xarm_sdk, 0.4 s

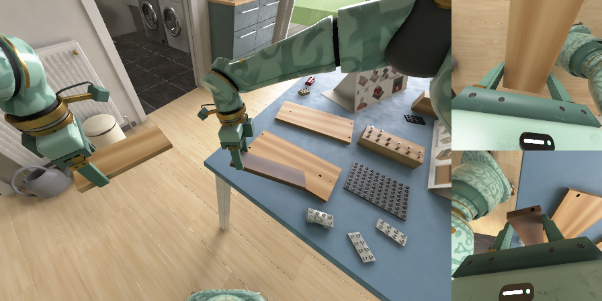R 481 -45 105, -20 -23 -95, 96 -26 -14, 59. L 399 279 181, 1 0 -100, -79 -62 -1, 85. Base. Head 0 50. Camera 190 0 482, 64 0 -77, 0 -100 0
right.set_servo_cartesian([481.2, -45.4, 105.3, -171.9, 15.9, 76.9])
right.set_gripper_position(458)
left.set_servo_cartesian([399.5, 279.4, 181.2, -179.7, -0.3, -51.9])
left.set_gripper_position(653)
base.move(0.0, 0.0, 0.0)
head.move(-0.1, 50.1)

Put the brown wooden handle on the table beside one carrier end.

right.set_servo_cartesian([494.7, -48.9, 74.0, -176.7, 22.4, 59.3])
right.set_gripper_position(381)
left.set_servo_cartesian([399.3, 279.4, 181.6, -179.7, -0.5, -51.9])
left.set_gripper_position(576)
